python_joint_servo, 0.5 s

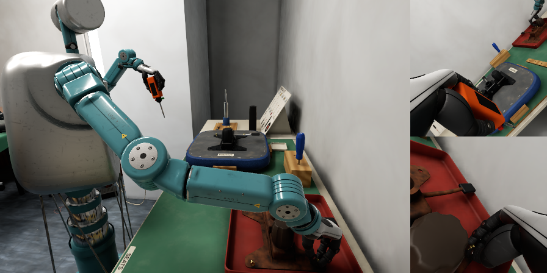R joints 28 54 5 44 65 -50 -30, 462 -686 38, 0 0 -100, 96 -28 0, 1, tips 15 37 124, 24 56 126, 7 50 124. L joints 40 61 -1 131 88 -83 4, 416 253 347, 15 -15 -98, -69 69 -21, 36, tips 16 -22 124, 21 -72 126, 4 -73 125. Torso joints 300. Base. Camera 44 -945 492, 45 83 -32, 87 -49 -5
right.servo_j([0.488, 0.943, 0.081, 0.766, 1.129, -0.876, -0.516])
right.gripper.move(0.001)
right.move_thumb(0.015, 0.037, 0.124)
right.move_index(0.024, 0.056, 0.126)
right.move_middle(0.007, 0.050, 0.124)
left.servo_j([0.694, 1.069, -0.013, 2.279, 1.541, -1.440, 0.070])
left.gripper.move(0.036)
left.move_thumb(0.016, -0.022, 0.124)
left.move_index(0.021, -0.072, 0.126)
left.move_middle(0.004, -0.073, 0.125)
torso.move(0.300)
base.move(0.000, 0.000, 0.000)

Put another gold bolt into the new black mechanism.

right.servo_j([0.406, 1.008, 0.117, 0.928, 1.123, -0.949, -0.387])
right.gripper.move(0.000)
right.move_thumb(0.016, 0.042, 0.123)
right.move_index(0.023, 0.052, 0.125)
right.move_middle(0.007, 0.049, 0.125)
left.servo_j([0.697, 1.070, -0.012, 2.279, 1.543, -1.441, 0.071])
left.gripper.move(0.021)
left.move_thumb(0.019, -0.052, 0.115)
left.move_index(0.020, -0.050, 0.119)
left.move_middle(0.004, -0.065, 0.123)
